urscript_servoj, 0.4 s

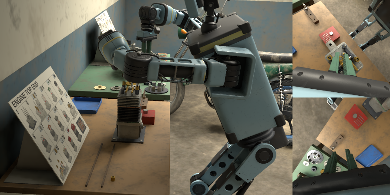R joints 155 69 -108 122 111 -98 90, 390 -330 317, 0 0 -100, 61 80 0, 25. L joints 119 16 -83 83 -58 88 -72, 449 -20 273, -40 -33 -85, -63 77 0, 13. Torso joints 413. Base. Camera 292 1693 760, 4 -95 -32, -100 -6 3
servoj([2.6977, 1.1982, -1.8834, 2.1251, 1.9343, -1.7175, 1.5658]) # right
rq_move(196) # right
servoj([2.0797, 0.2858, -1.4514, 1.4550, -1.0099, 1.5445, -1.2514]) # left
rq_move(225) # left
set_torso([0.413])
set_base([0.000, 0.000, 0.0000])

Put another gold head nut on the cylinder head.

servoj([2.6991, 1.1974, -1.8826, 2.1249, 1.9355, -1.7184, 1.5666]) # right
servoj([2.0727, 0.2287, -1.4504, 1.5311, -1.0014, 1.5517, -1.2830]) # left
rq_move(255) # left
set_torso([0.412])
set_base([0.000, 0.000, 0.0001])
